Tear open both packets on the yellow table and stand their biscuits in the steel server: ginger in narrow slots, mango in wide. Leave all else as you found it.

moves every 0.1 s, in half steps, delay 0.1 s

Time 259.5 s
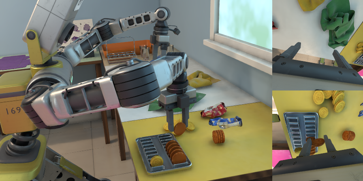C520 R524605453500600499593500536042e496542388 L520580570486599497520500402110e458541587

R466528497501528502500
R482516498500514500500
R494506499500504500500
hold
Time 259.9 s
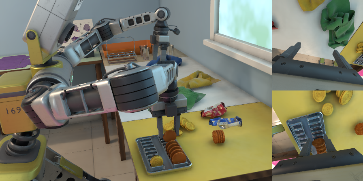C520 R518610452500600500599500517042e495543385 L520580570486599497520500402110e458541587

R500500500
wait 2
R502502499500498500500
R502508496499496498500
R502514496
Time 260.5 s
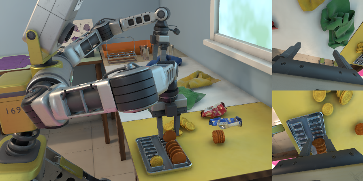C520 R518610452500600500598500518042e495543385 L520580570486599497520500402110e458541587

R501518497
R500520500
R500522500
R500516500
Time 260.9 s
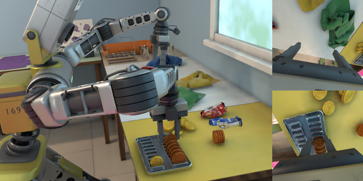C520 R518614452501600499598500519042e496545385 L520580570486599497520500402110e458541587

R500510500500500500512
hold
R500502500
hold
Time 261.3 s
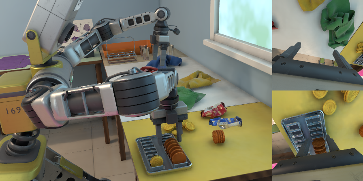C520 R518616452501600499598500519054e496546385 L520580570486599497520500402110e458541587

hold
hold
R501488502
R502474503500496500500e496482501
R511458505500486500500
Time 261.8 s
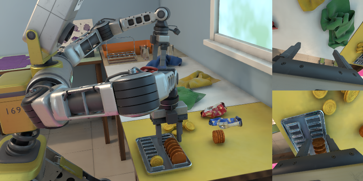C520 R518616452500600499598500519054e496546385 L520580570486599497520500402110e458541587

R523450506500472500500
R539464507500452500500
R552484508500436500500
R556498507500430500500
